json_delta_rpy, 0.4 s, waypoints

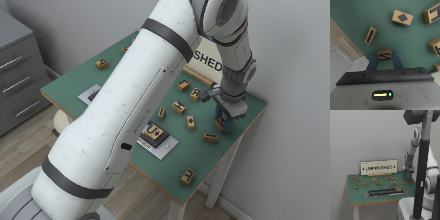R 618 11 24, 0 0 -100, 40 92 0, 39. Camera 36 -217 745, 52 41 -75, 66 -75 5

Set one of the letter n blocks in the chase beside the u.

{"arm": {"position": {"x": -16.3, "y": 14.7, "z": 36.6}, "rotation": {"roll": 0.0, "pitch": 0.0, "yaw": -5.6}, "grip": 0.27}}
